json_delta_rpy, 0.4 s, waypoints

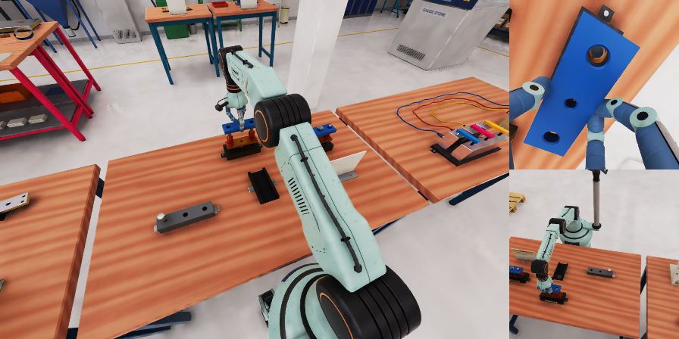R 689 23 162, 3 -2 -100, 100 -2 3, 29, tips 0 -55 146, 5 5 145, -5 5 146. Base. Head -20 52. Camera 41 184 658, 58 -21 -78, -35 -94 0

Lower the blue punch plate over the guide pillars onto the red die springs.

{"arm": {"position": {"x": -1.1, "y": -0.2, "z": -24.8}, "rotation": {"roll": 0.3, "pitch": -0.4, "yaw": 0.6}, "grip": 0.27, "thumb": {"thumb_x": 0.0, "thumb_y": 36.9, "thumb_z": -8.7}, "index": {"index_x": -32.9, "index_y": -20.6, "index_z": -32.8}, "middle": {"middle_x": 32.2, "middle_y": -20.6, "middle_z": -33.8}}, "base": {"forward": -0.6, "left": 0.1, "turn_left": 0.0}}
